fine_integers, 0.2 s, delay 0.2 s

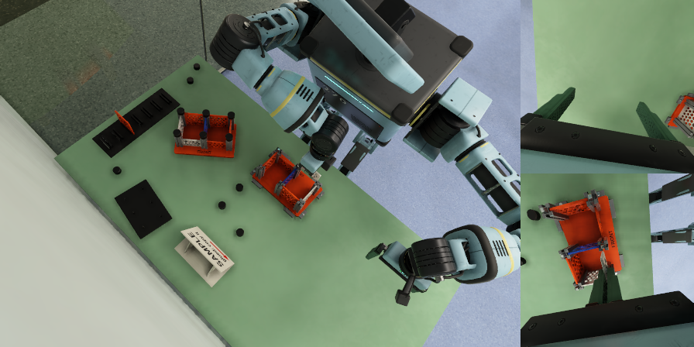R 343 52 127, 0 0 -100, -100 0 0, 3. L 439 385 152, 0 0 -100, 0 -100 0, 110. Base. Camera 799 163 1028, -34 -21 -91, -67 74 8
34301,5162,12714,-22143,22222,-30,296,43875,38492,15222,31405,13,19,11000,0,0,0

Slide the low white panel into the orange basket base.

34213,5165,11709,-22168,22226,29,0,43872,38508,15186,31402,17,11,11000,2,-2,1
